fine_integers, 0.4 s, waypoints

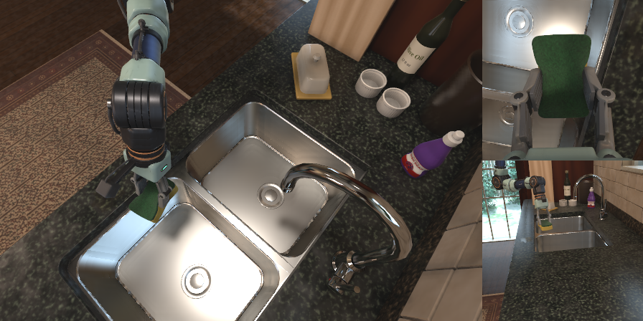R 213 -237 285, 10 -33 -94, -97 -25 -1, 46. Base. Camera 468 -247 836, -28 33 -90, 74 67 2
21255,-23720,28483,22987,-17849,4172,4599,0,0,0

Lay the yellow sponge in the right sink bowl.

27061,-29984,26979,24644,-16077,4527,4491,2,4,0
